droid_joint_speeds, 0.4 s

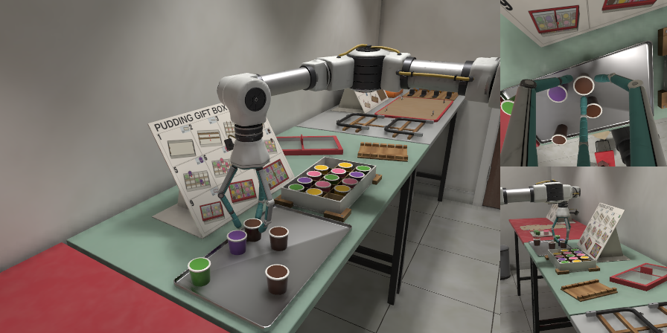R joints 102 12 -96 71 -85 86 22, 604 74 47, 0 0 -100, -79 -61 0, 51, tips 0 -32 200, 28 16 200, -28 16 200. Torso joints 232. Base. Camera 204 710 482, 50 -79 -37, -85 -52 -4

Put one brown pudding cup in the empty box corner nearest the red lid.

[0.00, 0.00, 0.00, 0.00, 0.00, 0.00, 0.00, 0.77, 0.000, 0.015, 0.000, -0.012, -0.007, 0.000, 0.013, -0.008, 0.000, 0.000, 0.000, 0.000, 0.000]
